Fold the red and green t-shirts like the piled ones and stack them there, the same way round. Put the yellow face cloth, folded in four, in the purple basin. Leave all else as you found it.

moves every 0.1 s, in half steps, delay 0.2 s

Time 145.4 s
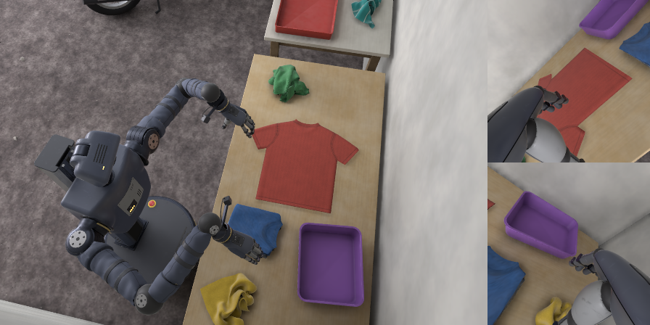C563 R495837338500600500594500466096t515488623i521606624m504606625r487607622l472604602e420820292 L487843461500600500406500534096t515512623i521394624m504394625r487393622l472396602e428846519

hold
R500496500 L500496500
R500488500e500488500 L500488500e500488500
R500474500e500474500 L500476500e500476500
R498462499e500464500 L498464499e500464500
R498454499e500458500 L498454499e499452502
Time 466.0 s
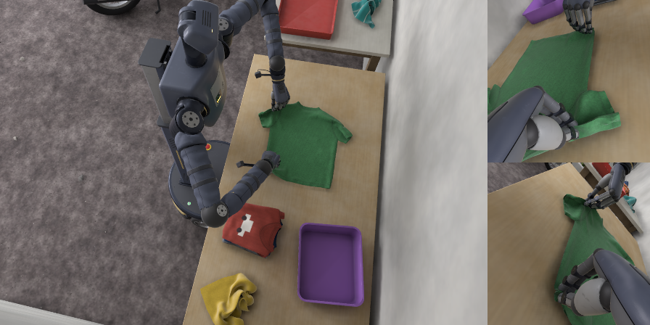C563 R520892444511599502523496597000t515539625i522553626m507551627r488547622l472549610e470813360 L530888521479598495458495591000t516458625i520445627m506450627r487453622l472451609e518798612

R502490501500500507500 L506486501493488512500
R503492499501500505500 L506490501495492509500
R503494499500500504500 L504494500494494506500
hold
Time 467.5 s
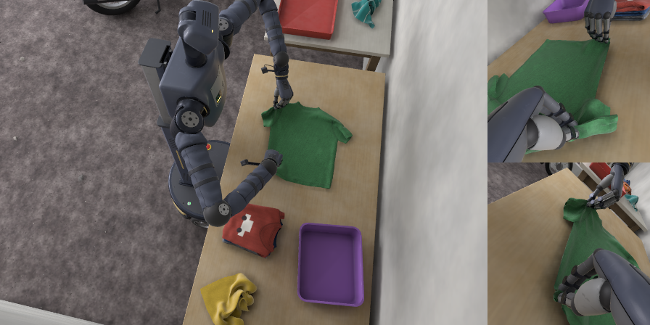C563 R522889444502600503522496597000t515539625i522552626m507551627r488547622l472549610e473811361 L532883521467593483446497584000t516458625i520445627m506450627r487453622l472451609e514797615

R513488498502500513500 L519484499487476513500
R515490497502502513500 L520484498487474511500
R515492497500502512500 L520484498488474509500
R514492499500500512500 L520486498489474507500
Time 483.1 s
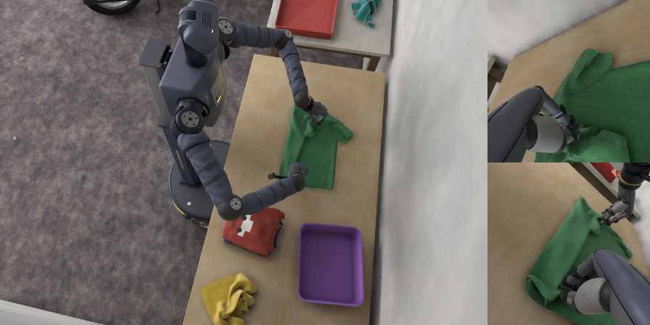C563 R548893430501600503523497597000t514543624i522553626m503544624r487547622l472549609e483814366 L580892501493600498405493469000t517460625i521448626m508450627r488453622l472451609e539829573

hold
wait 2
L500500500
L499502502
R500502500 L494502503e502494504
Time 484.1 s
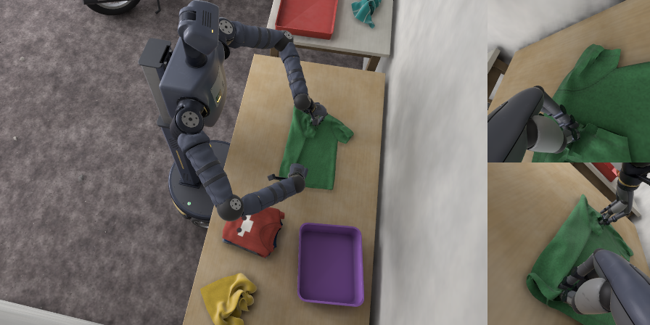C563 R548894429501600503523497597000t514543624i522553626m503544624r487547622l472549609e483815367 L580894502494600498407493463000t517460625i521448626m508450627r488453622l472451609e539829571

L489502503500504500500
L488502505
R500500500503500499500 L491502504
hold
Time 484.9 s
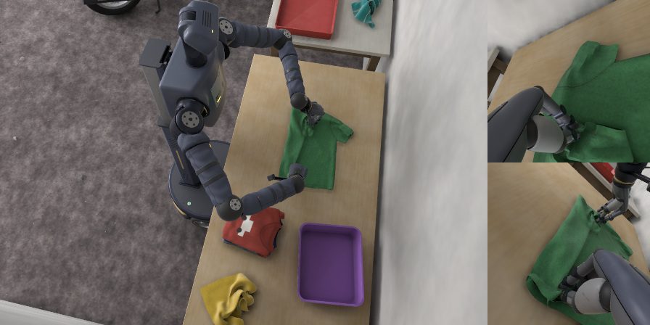C563 R547894430501600504523496597000t514543624i522553626m503544624r487547622l472549609e483815366 L576894504494600498406493465000t517460625i521448626m508450627r488453622l472451609e538830574

hold
R500498500t505530484i497480491m502496497r500501500l500501500 L500498500t502466483i498519492m497511494r500499500l500498500
Rt503514493i498493497m501504500r500507500l498507500 L500496500t500483492i499506497m497501497r499492501l499494500
R500496500t501494499i499507500m499511501r500511500l499515501 L500496500t499503498i500493499m497490498r500488501l499488500
R500496500t501487500i499511500m499514501r500514500l501511500 L500496500499502502500t499510499i500488499m498486499r500485500l500487500
R502496501t501484501i500513499m500511501l502507499 L500496500t499512500i500488499m498486500
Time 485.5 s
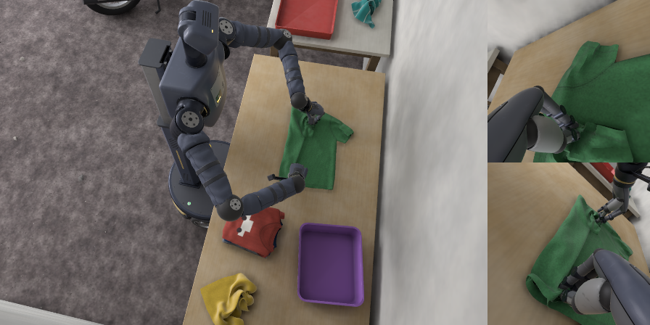C563 R548894430501600504523496597000t514543624i522553626m505546624r487549622l472551609e483815367 L577894504494600498406493465000t516461625i521448626m506450626r487451622l472449609e538830574

R502496501t500489501i500507499m501510501r500506500l501505499 L500494500i500490499m499493500r500494499l500493500
R502496501t500497500i500501499 Lt499503500i500497500m500498500l500496500
R501496498499500502500l500503500 L500496500r500499500
Rt500501500i500498500 Lt500499500
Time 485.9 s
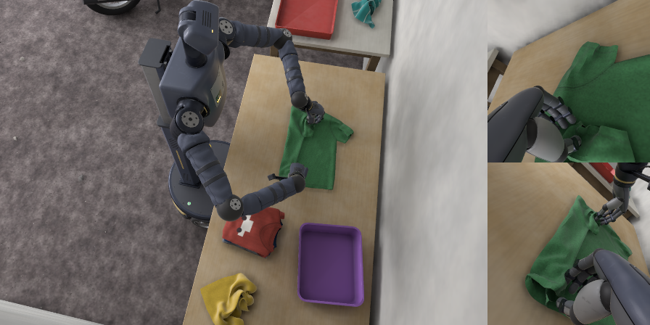C563 R548893430501600504523496597018t515530624i521566626m504560625r487563622l472563609e483815366 L576893504493600497406492466021t515471624i521435625m504435625r487436622l472436609e538829574

Li500501500
hold
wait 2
R500488500t500495500i500505500m500505500r500505500l500505500 L502488501t500503500i500497500m500497500r500497500l500497500
R502474501500504500500 L503474502500502500500
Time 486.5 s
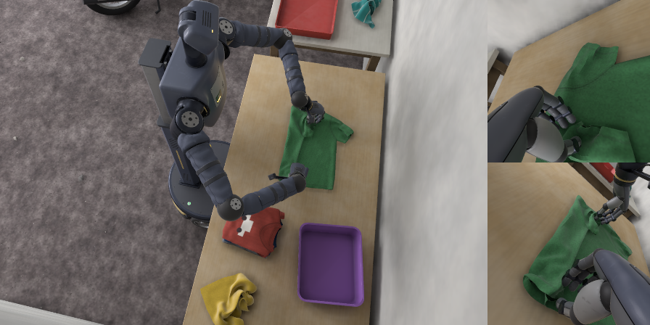C563 R548892430500600503523497597019t515530624i521563625m504564626r487563622l472566609e483814367 L577892504493600497406493466020t515471624i521436625m504435625r487435622l472433609e538829574

R505460499499508497500 L504460500501506498500
R507454500499510497500r500502500 L507452500501508498500
R513458498500516500500 L512456500501512498500
R515470497500520500500 L517468498501516498500
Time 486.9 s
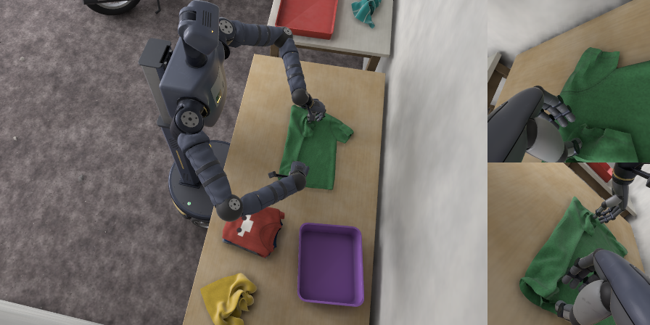C563 R549887429501600503525497597028t515526624i521568625m504568626r487568622l472571609e482812365 L577888504493600498405493468026t515474624i521433625m504433625r487433622l472431609e538827575

R520476498500524500500e500480496 L522474494501520498500
R524478495500528500500e502480497 L525476494499522497500
R525482494500530500500e502480497 L527478493499524497500
R526484495500530500500 L529480494500528496500
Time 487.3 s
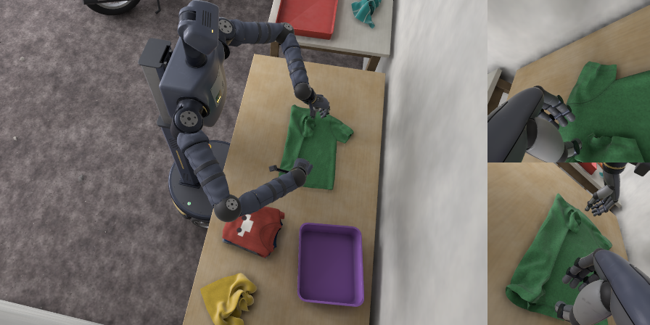C563 R552880429502600503539497592028t515525624i521568625m504569626r487569622l472571609e481808364 L581880503494600499402494479026t515474624i521433625m504432625r487432622l472431609e540823577

R528484496501532498500 L532482493500530496500e506474510
R530486497501534498500 L533486491500530496500e504478509
R529490494500536500500 L533488491500530496500
R529492494500536500500 L532492493499530497500
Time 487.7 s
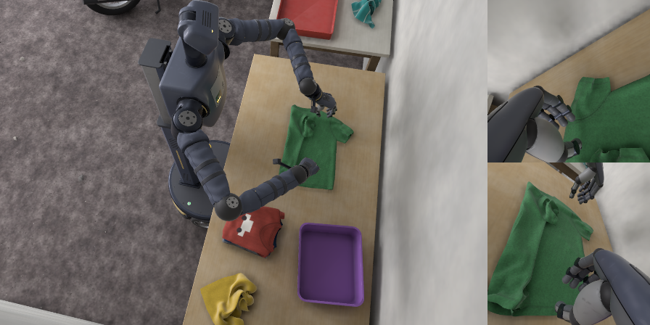C563 R558876428503600503559496580028t515525624i521568625m504569626r487569622l472571609e482804363 L587875502497600500400497500026t515474624i521433625m504432625r487432622l472431609e541818579

R531494495500534500500 L532492493498530496500
R530496497500534500500 L527494493498528499500
R528498496500534500500 L525498494498526499500
R525500496500532500500 L523500493498524499500
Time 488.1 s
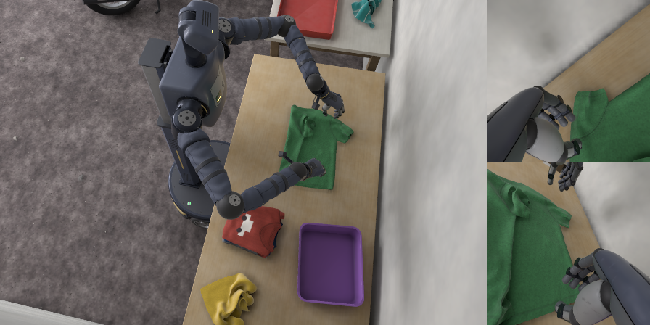C563 R563875426503600502576496564028t515525624i521568625m504569626r487569622l472571609e484802364 L594873500499600501402499520026t515474624i521433625m504432625r487432622l472431609e541815580

R525500496500532500500 L523500493500524500500
R525500496501532498500 L522500490500524500500
R524502495501530498500e513508510 L522500490500524500500
R524504498500530500500 L519502491500524500500
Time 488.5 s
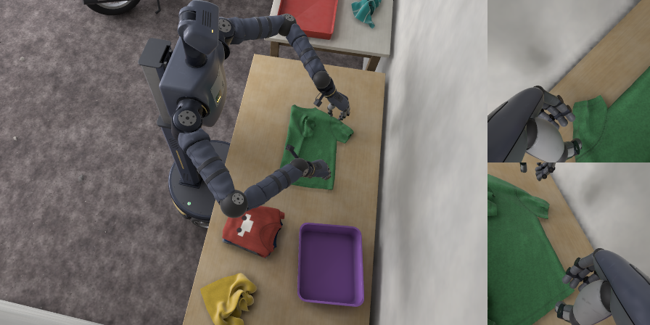C563 R570874425503600501591496541028t515525624i521568625m504569626r487569622l472571609e487804366 L600873498500600500409500541026t515474624i521433625m504432625r487432622l472431609e542814580

R525504496498532499500 L519502491498524499500
R525506496498532499500 L519502491498522499500
R524506498500530500500 L518502490500522500500e508492486
R523508500500530500500 L517504487500522500500e510492483
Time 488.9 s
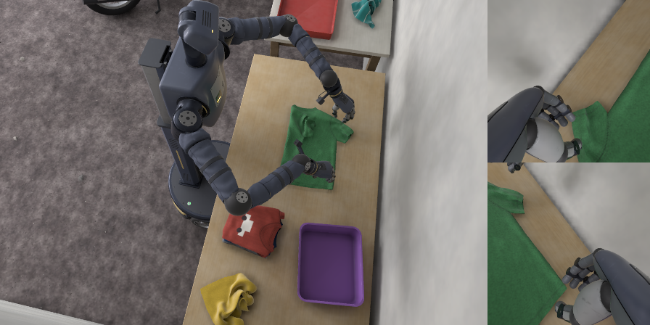C563 R576875424504600501598496519028t515525624i521568625m504569626r487569622l472571609e490806369 L604874496500600500418500557026t515474624i521433625m504432625r487432622l472431609e543813578

R523510497501528498500 L515508490500520500500
R519510499501524498500 L512508491500518500500
R514506499498518499500 L509504493498512499500
R509504501498512499500 L505502496498508499500
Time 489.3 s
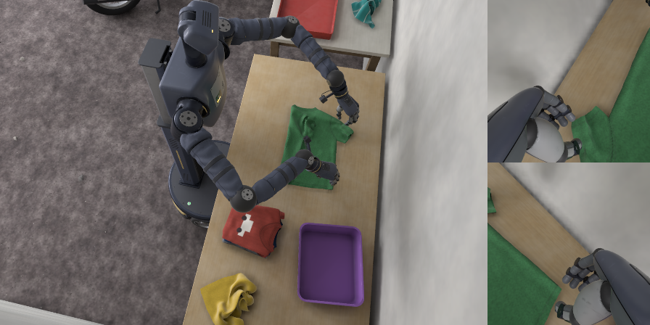C563 R581877424504600500600496496028t515525624i521568625m504569626r487569622l472571609e495810373 L608875493500600501428499569026t515474624i521433625m504432625r487432622l472431609e545812574

R503502499500506500500 L501502498500504500500
R500500500500502500500 L501500498
hold
R500500500
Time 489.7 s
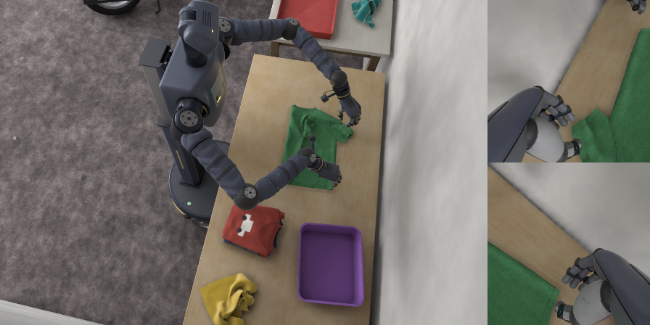C563 R583878424505600499599495486028t515525624i521568625m504569626r487569622l472571609e497812375 L609875492500600500433500574026t515474624i521433625m504432625r487432622l472431609e545813573

R499500502t500503501i500496500m500495500r500495500l500496500 Lt500502500i500498500m500498500r500498500l500498500
R494498510500498500500t500504501i500495500l500495500 L499502502
R490496522500494500500t500504500i500495500m500494500r500494500l500495500 L502504501500498500500l500498500
R486494536500492500500t500506500i500495500m500494500r500494500l500495500 L503508502498494499500
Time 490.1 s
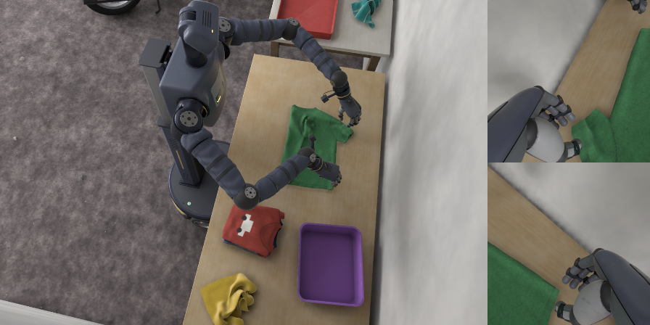C563 R583878424505600499599495486025t515526624i521566625m504566626r487567622l472569609e497812375 L610875492500600500433500574028t515475624i521432625m504431625r487431622l472430609e545813572

R481492549499488502500t500505500i500495500m500494500r500494500l500495500e511494509 L505510503499492497500
R474490559499486502500t500505500i500495500m500494500r500494500l500495500e514492511 L507512504499492497500
R472488567502484501500t500505500i500495500m500494500r500494500l500495500 L506514501497492498500
R472492572502484501500t499505500i500495500m500494500r500494500l500495500 L506514501497492498500
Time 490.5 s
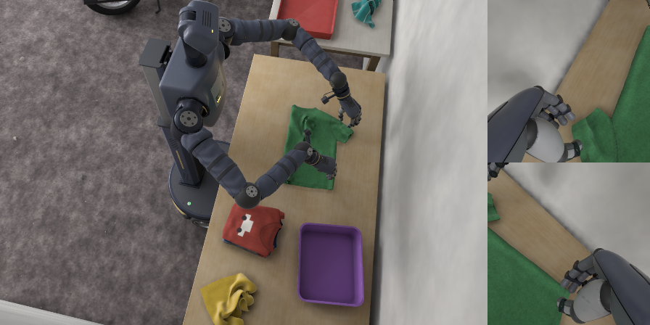C563 R580877431505600499600495492014t515532625i521561625m504560626r487560622l472563609e498812376 L610877493501600500430501572030t515476624i521431625m504431625r487430622l472428609e545813572

R475492571499484502500t499505500i500495500m500494500r500494500l500495500 L508512502499494497500
R476494572499482502500t500506500i500494500l500495500 L508514502499494497500
R476496572501482503500t500506500l501496500e525500529 L505514503498494499500
R476500572501484503500t501510497i500494498m500497498e526502531 L505512503500494500500
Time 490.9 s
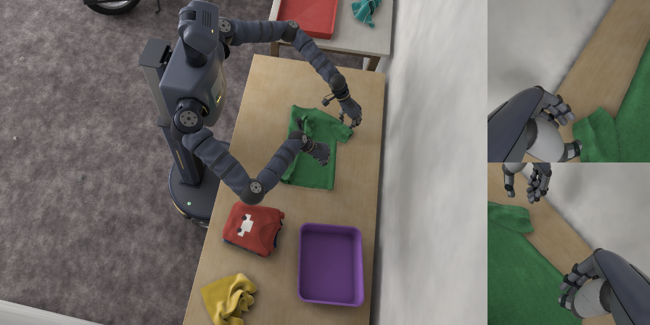C563 R574874448504600500600496506000t515538625i521554626m504552626r487552622l472556609e502812380 L612880493503600498426503567030t515476624i521431625m504431625r487430622l472428609e545815572

R478500573500484500500t502517493i499490496m500496497e526502534 L506512501500496500500
R479502576500484500500 L506512501500496500500
R480502574501484503500t502514495 L506510501
R480504574500484504500t501504499i499495499m500499500 L506510501498496499500
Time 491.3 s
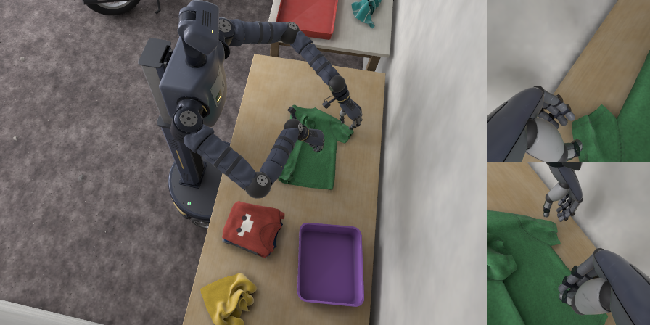C563 R569874464503600500598497518000t515544624i521552626m504550625r487551622l473553609e507813387 L614883493503600498424504565030t515476624i521431625m504431625r487430622l472428609e545817571

R481504575499484502500t500502499i500497499 L506512501
R483506576499484502500t500501499m500499500 L503512502501498498500
R483506576499484502500i500498499m500499500e523506551 L503512502501498498500
R484508574502484501500t501503499i500497499e522502553 L503514502500498500500
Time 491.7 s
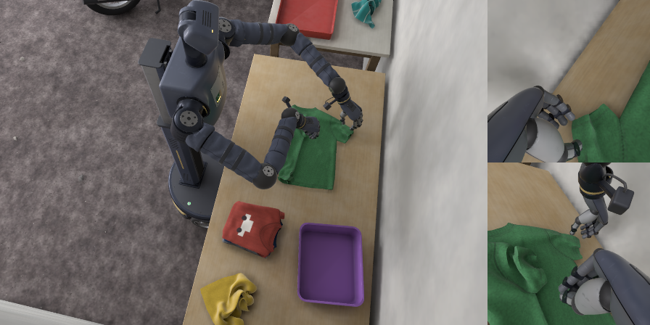C563 R565875481501600500595499530000t514542624i521552626m504550625r487551622l473553609e513815396 L615886494503600497422504563030t515476624i521431625m504431625r487430622l472428609e545818570

R486508571502484501500t501504499 L503516502
R489514570500484500500 L504520500
R490520568500484500500 L504522500
R492524560500486500500 L503524499
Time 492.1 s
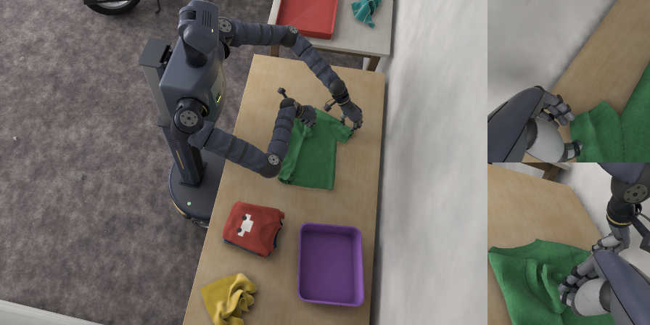C563 R562877497500600500591500542000t515542624i522551626m504550625r487551622l473553609e518816407 L616889494503600498422504562030t515476624i521431625m504431625r487430622l472428609e544819568

R496526551500486500500 L502522501
R496524539501490498500 L500518500
R496516526501494498500 L500512500
R499508513 L500506500
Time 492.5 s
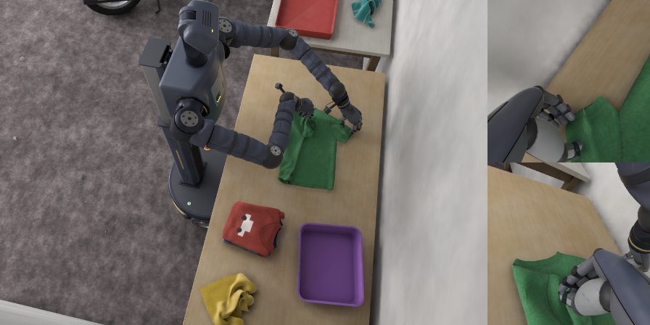C563 R561883509499600500586501551000t515542624i522552626m504550625r487551622l473553609e520820418 L616894494503600498422504562030t515476624i521431625m504431625r487430622l472428609e544822566

L500502500
hold
hold
hold
hold
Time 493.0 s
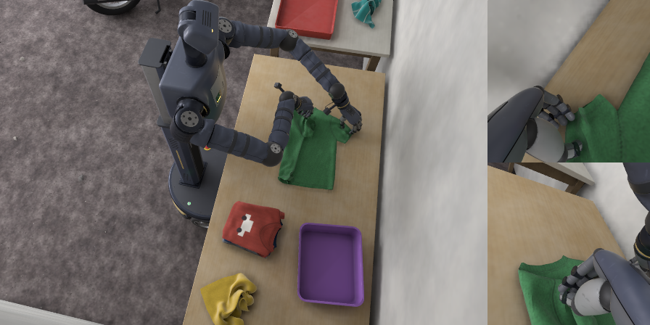C563 R561884512500600500585500553000t515542624i522552626m504550625r487551622l473553609e520821422 L617895494504600497422504562030t515476624i521431625m504431625r487430622l472428609e544823566

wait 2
Ri499497499 L500504500
L500508500
L500510500
L500510500
R500500500 L500512500t501500500
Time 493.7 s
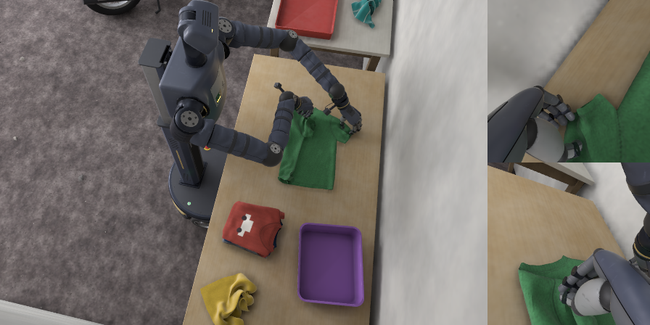C563 R561884512500600500585500553000t515542624i522552626m504550625r487551622l473553609e520821421 L617896494504600497422504562030t514476624i521431625m504431625r487430622l472428609e544823565

hold
Li500500501
hold
Lt501497500i500501500r500505500l500505500
Lt501492499i500503499m500502500r500506500l500506500
Lt501493499
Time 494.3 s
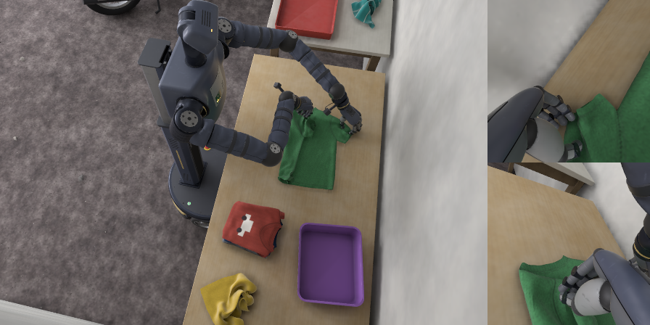C563 R561884512500600500585500553000t515542624i521552626m504550625r487551622l473553609e520821421 L617896494504600498422504562030t514476624i521431626m504431625r487430622l472429609e544823565

Lt501495500
Lt501499500r500501500l500501500
Lt500501500r500501500l500501500
Lt500501500m500501500l500502500
Lt500502501r500501500
Li500499500
Lt501495500i500503500m500502500
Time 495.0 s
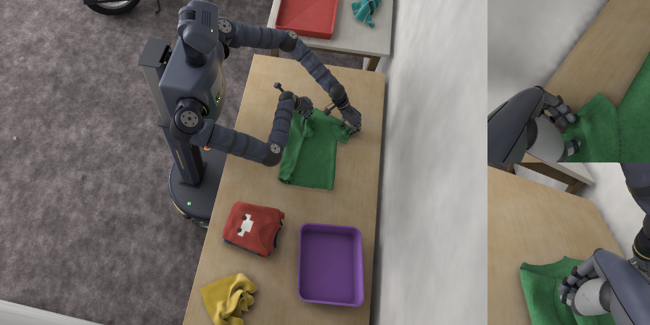C563 R561884512500600500585500553000t515542624i521552626m504550625r487551622l473553609e520821421 L617896494504600497422505562022t515471623i521434625m504433625r487437622l472436609e544823565

L496512502t502484495i500509498m500505498r500501500
Rt500503499i500498499 Lt503472489i499516495m500508497
L498510503t504472487i499516494m500509497r500502500l500502500
L497508505t502481491r500502500
Ri499497499 Li500512496m500505499r500502500l500502500
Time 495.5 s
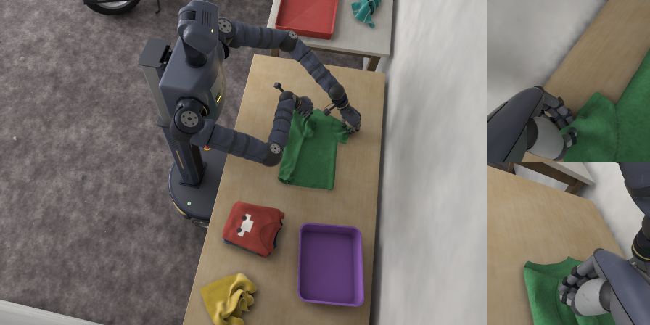C563 R561884512500600500585500553000t515542624i522552626m504550625r487551622l473553609e520821421 L616896494504600497422505562001t516456619i520441623m504439623r487438622l472436609e544823565

L497510505t503482492i500514496m501505499r500503500l500502500
Rt501504499 L497512505t503481491m501506499r500503500l500503500
Ri500497499 L495514504i499516495m501506498r500503500l500503500
L494514506t502480490i499517494m500507498r500503500l500503500
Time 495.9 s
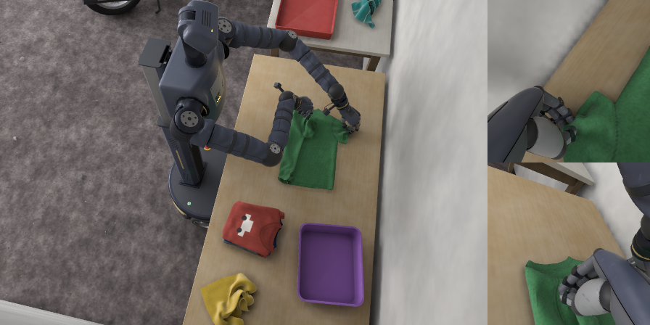C563 R561884512500600500585500553000t514542624i521552626m504550625r487551622l473553609e520821421 L616896494504600497422505562000t516455620i521441624m504441623r487441622l472439609e543824566

Lm500507498
Lt503479489r500502500l500502500
Lt503478489i500518493m500507497l500502500
Rt500503498 Lm500508497r500501500
Lr500501500
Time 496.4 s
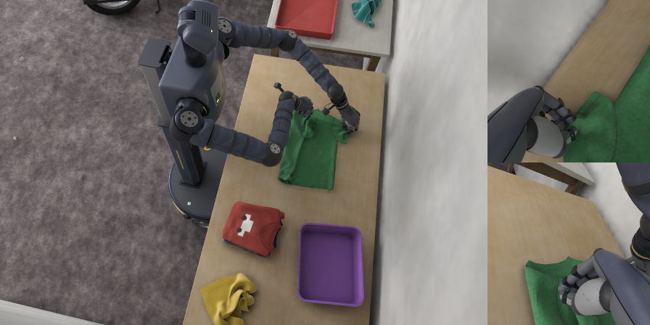C563 R561884512500600500585500553000t515542624i522552626m504550625r487551622l473553609e520821421 L616896494505600497422506562000t516455620i520441624m504443624r487445622l472443609e543824566

Rt500503499m500499499 L496514502t502478488i499519493r500502500l500501500
Lm501507497
Lt502477488l500501500
Li498519493m501507497l500501500
Rt501504499 L495514501r500501500
L495514501i497520492l500501500
Lt502476487m500508497
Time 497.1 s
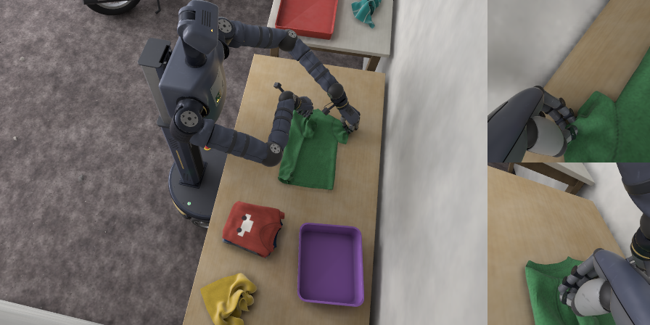C563 R561884512500600500585500553000t514542624i522551626m504550625r487551622l473553609e520821422 L616896495505600497421506562000t518455621i523441625m504444624r487447622l472445609e543824566

Ll500501500
hold
Li498520492r500501500
hold
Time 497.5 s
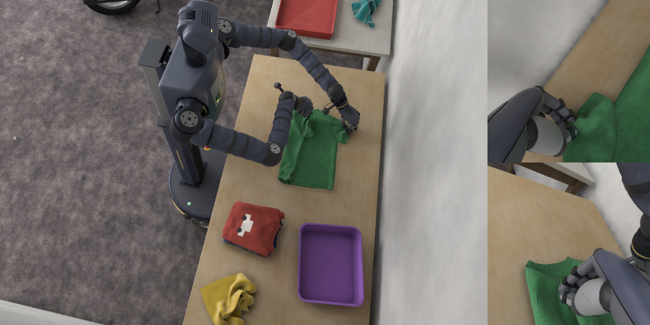C563 R561884512500600500585500553000t515542624i522552626m504550625r487551622l473553609e520821421 L616896494504600496422506562000t517455621i521442625m504445624r487449622l472446609e543824567

R502504501
R502510501 Lt503475487l500501500
R503516502e501500503 Li499520492
R503522502500498500500 Lm500508496
R503526502 Li498521491
R502530501 Lt502475486m501509496r500501500
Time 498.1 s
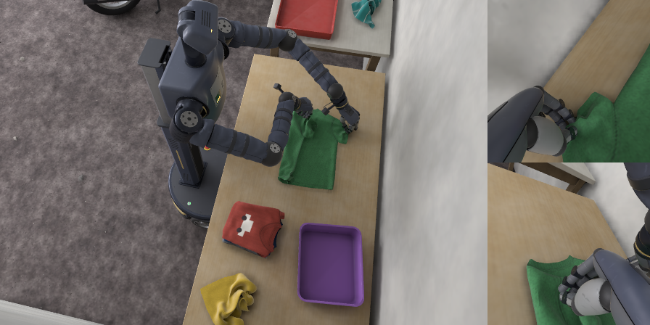C563 R561886512500600500585500553000t515542624i522552626m504550625r487551622l473553609e520822422 L616896495504600497422506562000t517455622i522442626m504445625r487449622l472447609e543824567

R502528501
R499526502
R499522502
R503516499
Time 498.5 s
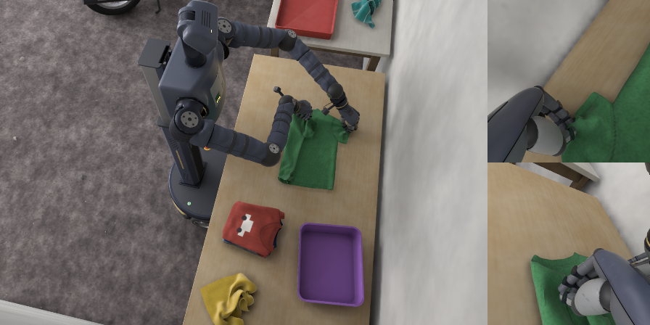C563 R561892512500600500585500553000t515542624i522552626m504550625r487551622l473553609e519824423 L615896494504600497422506562000t515455622i517441626m504446625r487450622l473447609e543824567

R501508498t501511496i499493498m500495499r500496500l500496500
R500504500t503524489i498486494m501492497
Rt505533482i497480490m501489495
hold
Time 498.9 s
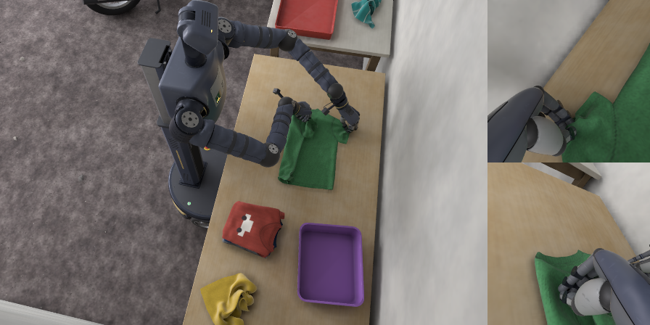C563 R560895512500600500585500553000t515543624i522551626m504549625r487550622l473552609e518826424 L616896494504600497422506562000t515455622i517441626m504445625r487450622l473447609e543824567

hold
Rt506528484i497482491
hold
R504502500
Ri498481491
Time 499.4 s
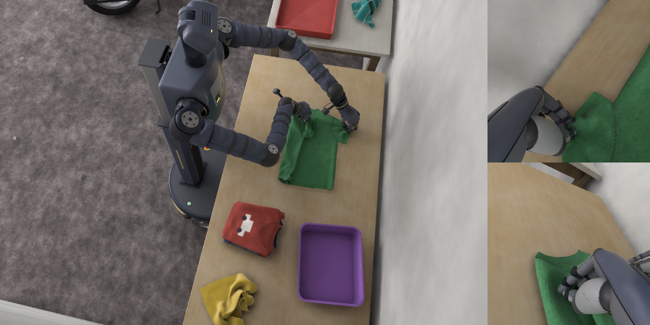C563 R560895512500600500585500553000t513549622i522550625m502547625r487547622l473549609e518827424 L616896494504600497422506562000t515455622i517441626m504445625r487450622l473447609e543824567

Rt506527485
hold
Ri498480490
Ri498479490
hold
Ri497481491
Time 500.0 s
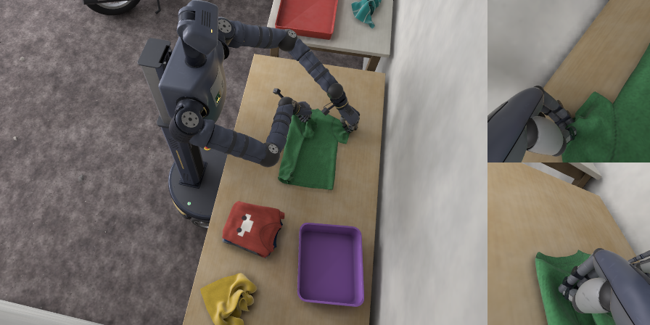C563 R560895512500600500585500553000t513550622i522551626m502547625r487547622l473549609e518827424 L616896494504600497422506562000t515455622i517441626m504445625r487450622l473447609e543824567

R500502500
R496502502i497481491
R492502502
R490500501
R493502500i498480490
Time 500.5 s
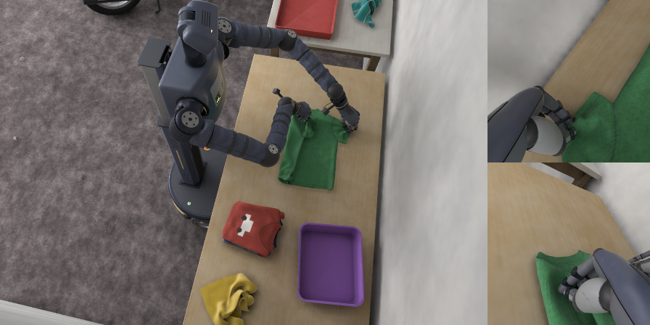C563 R560895513500600500585500553000t513550622i521551626m502547625r487547622l473549609e518827424 L616896494504600497422506562000t515455622i517441626m504445625r487450622l473447609e543824567

R492502502501502503500
R492500502
R492500502
R493502500
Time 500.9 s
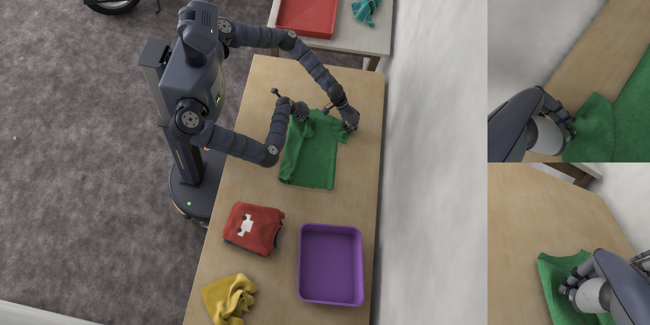C563 R557895513499600500585500553000t513550622i521550625m502547625r487547622l473549609e517827423 L616896494504600497422506562000t515455622i517441626m504445625r487450622l473447609e543824567

R497502501
hold
hold
hold
hold
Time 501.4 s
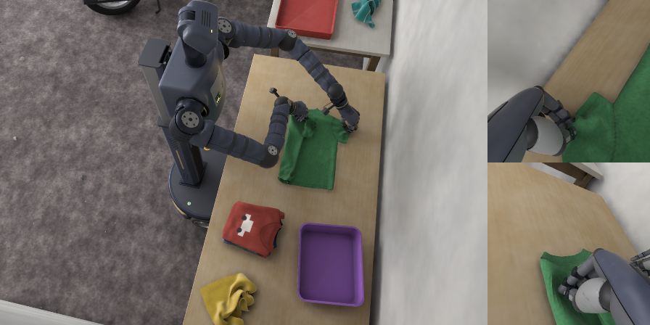C563 R556895513499600500585500553000t513550622i521550625m502547625r487547622l473549609e517828423 L616896494504600497422506562000t515455622i517441626m504445625r487450622l473447609e543824567

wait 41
R496502502
R492502502
R489500503e503496499
R490500501498500499500
R490500501
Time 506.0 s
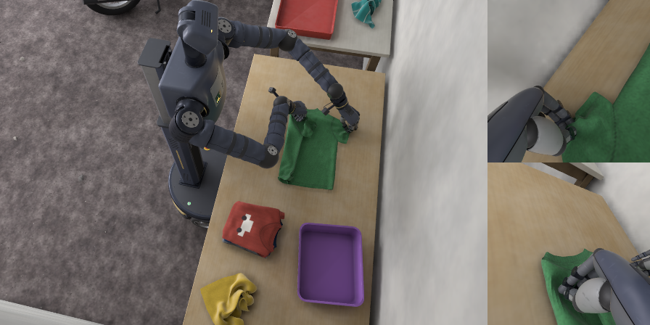C563 R555895514499600500585500553000t513550622i521550625m502547625r487547622l473549609e517828423 L616896494504600497422506562000t515455622i517441626m504445625r487450622l473447609e543824567

R489502503
R489502503
R490502501500498500500
hold
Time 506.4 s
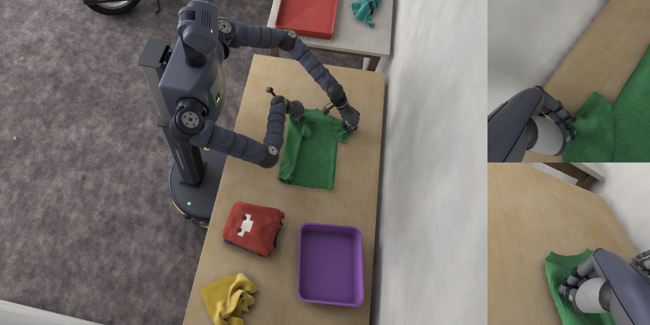C563 R552895514500600500585500553000t513550622i521550625m502547625r487547622l473549609e517828423 L616896494504600497422506562000t515455622i517441626m504445625r487450622l473447609e543824567

R500500500
R502500501
hold
hold
hold
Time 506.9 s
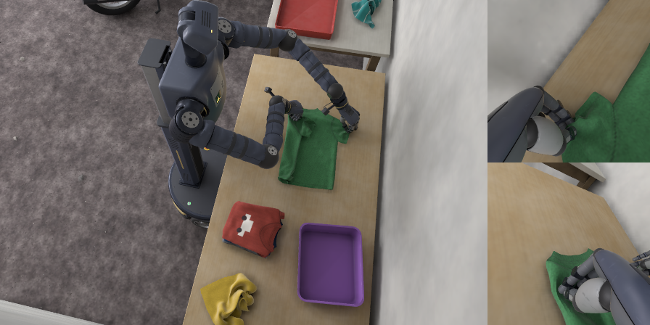C563 R551895514500600500585500553000t513550622i521550625m502547625r487547622l473549609e517828423 L616896494504600497422506562000t515455622i517441626m504445625r487450622l473447609e543824567

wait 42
R502500501t506522488i498484493m503493496r500502500l499502500
R502496501t504505497i500500499m502502499r500510501l499507501
R502494501t502484502i500511500m500514500r500514500l499517501
R503496499t501476502i499512499m500521502r500515500l500519500
R503496499500502500500i499513500m500518502r501509499l501513499
R503496499i499509500m501508500r500509500l501507499
